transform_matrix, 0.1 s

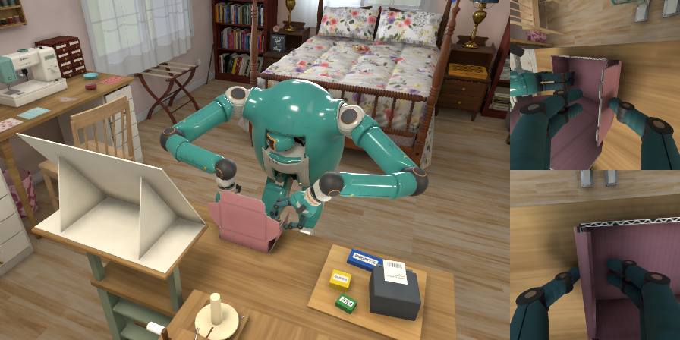R 476 -86 18, 0 3 -100, 2 100 3, 35, tips 0 -28 145, 12 24 146, -12 24 146. L 473 105 104, -1 -62 -78, 1 78 -62, 35, tips 0 28 146, 12 -25 147, -12 -25 147. Base. Camera 1393 394 884, -79 -33 -52, -39 92 1
right matrix: -1.000 0.023 0.001 0.476 0.023 0.999 0.028 -0.086 0.000 0.028 -1.000 0.018; gripper: 0.035; thumb: 0.000 -0.028 0.145; index: 0.012 0.024 0.146; middle: -0.012 0.024 0.146
left matrix: -1.000 0.015 -0.010 0.473 0.018 0.781 -0.625 0.105 -0.001 -0.625 -0.781 0.104; gripper: 0.035; thumb: 0.000 0.028 0.146; index: 0.012 -0.025 0.147; middle: -0.012 -0.025 0.147
base: 0.000 0.000 0.000

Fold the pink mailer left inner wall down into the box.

right matrix: -1.000 0.024 -0.002 0.476 0.024 0.999 0.020 -0.086 0.002 0.020 -1.000 0.014; gripper: 0.039; index: 0.012 0.028 0.148; middle: -0.012 0.028 0.148
left matrix: -1.000 0.015 -0.010 0.473 0.018 0.784 -0.621 0.077 -0.001 -0.621 -0.784 0.112; gripper: 0.034; thumb: 0.000 0.025 0.146
